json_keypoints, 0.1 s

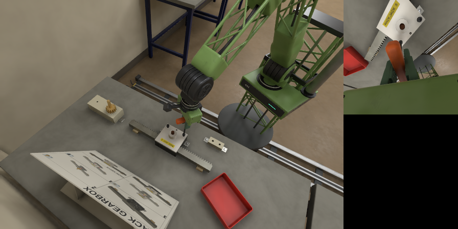R 811 71 132, 1 0 -100, -21 -98 0, 17. Base. Camera 1104 368 763, -35 -48 -81, -84 55 4
{"arm": {"points": [810.2, 71.4, 252.1, 814.7, 89.2, 132.1, 807.2, 53.2, 132.1]}, "base": [0.0, 0.0, 0.000]}

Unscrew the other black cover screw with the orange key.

{"arm": {"points": [810.9, 70.8, 261.1, 814.0, 80.2, 141.1, 809.3, 60.8, 141.1]}, "base": [0.0, -0.1, 0.000]}
